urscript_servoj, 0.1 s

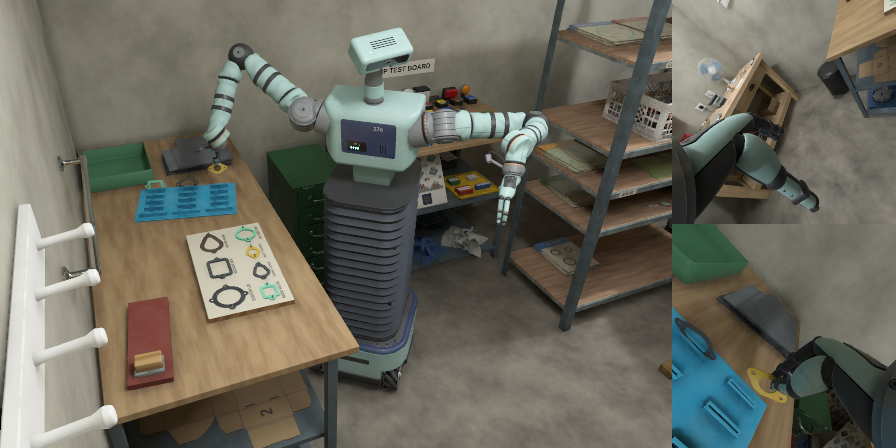R joints 53 134 -98 127 -127 92 -47, 85 -587 117, -10 -3 -99, -87 -48 11, 0, tips 12 35 104, 18 44 105, 3 45 105. L joints -50 75 65 131 106 -74 39, 321 458 224, 0 0 -100, -100 0 0, 81, tips 13 10 103, 18 -89 104, 3 -89 105. Torso joints 214. Base. Camera 1857 388 1126, -81 -23 -54, -28 96 1
servoj([0.9285, 2.3445, -1.7040, 2.2246, -2.2159, 1.6019, -0.8184]) # right
rq_move(255) # right
set_thumb([0.012, 0.035, 0.104]) # right
set_index([0.018, 0.044, 0.105]) # right
set_middle([0.003, 0.045, 0.105]) # right
servoj([-0.8660, 1.3116, 1.1429, 2.2796, 1.8442, -1.2941, 0.6845]) # left
rq_move(0) # left
set_thumb([0.013, 0.010, 0.103]) # left
set_index([0.018, -0.089, 0.104]) # left
set_middle([0.003, -0.089, 0.105]) # left
set_torso([0.214])
set_base([0.000, 0.000, 0.0000])

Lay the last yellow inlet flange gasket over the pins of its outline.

servoj([0.9761, 2.3057, -1.6381, 2.2745, -2.2185, 1.6572, -0.9242]) # right
set_thumb([0.014, 0.049, 0.098]) # right
set_index([0.017, 0.035, 0.102]) # right
set_middle([0.004, 0.040, 0.102]) # right
servoj([-0.8668, 1.3113, 1.1488, 2.2795, 1.8489, -1.2973, 0.6848]) # left
set_torso([0.213])
set_base([0.000, 0.000, -0.0001])
